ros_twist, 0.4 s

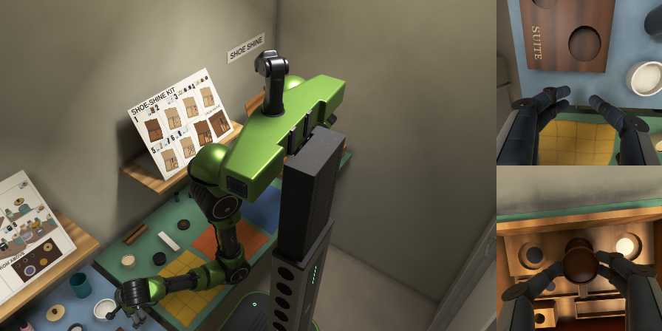R 197 -818 906, -3 -25 -97, -100 9 0, 46, tips 0 -31 145, 12 32 146, -12 32 146. L 276 475 942, 0 5 -100, 99 -12 -1, 27, tips 0 23 145, 12 -21 146, -12 -22 147. Base. Camera -427 843 2240, 41 -64 -66, -84 -54 0

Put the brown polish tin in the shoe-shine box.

right_twist: {linear: {x: 0.001, y: -0.021, z: -0.037}, angular: {x: 0.00, y: 0.00, z: 0.00}}
right_gripper: {position: 0.031}
right_thumb: {thumb_x: 0.000, thumb_y: 0.000, thumb_z: 0.000}
right_index: {index_x: 0.000, index_y: 0.000, index_z: 0.000}
right_middle: {middle_x: 0.000, middle_y: 0.000, middle_z: 0.000}
left_twist: {linear: {x: 0.000, y: 0.000, z: 0.000}, angular: {x: 0.00, y: 0.00, z: 0.00}}
left_gripper: {position: 0.027}
left_thumb: {thumb_x: 0.000, thumb_y: 0.000, thumb_z: 0.000}
left_index: {index_x: 0.000, index_y: 0.000, index_z: 0.000}
left_middle: {middle_x: 0.000, middle_y: 0.000, middle_z: 0.000}
cmd_vel: {linear: {x: 0.000, y: 0.000}, angular: {z: 0.000}}
